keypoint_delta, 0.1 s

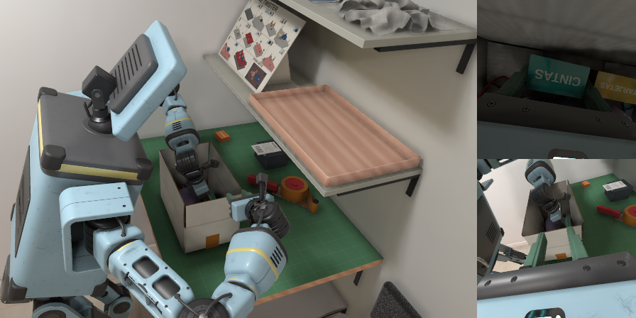R 50 737 863, -37 38 85, 92 0 40, 36. L -43 1002 1136, 34 93 12, 34 0 -94, 84. Base. Camera 1861, 4 58 82, 100 -7 0

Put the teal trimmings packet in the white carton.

R500500500500499500500499500 L500509501505499484495501512 B500500500
